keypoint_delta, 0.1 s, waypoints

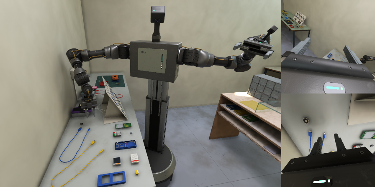R -363 604 913, 6 99 -15, 92 0 39, 40. L 478 84 646, -72 11 -68, -69 -20 70, 110. Base. Camera 696, 1 41 91, 100 -2 0

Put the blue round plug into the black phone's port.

R496509430484502536492502504 L500500500
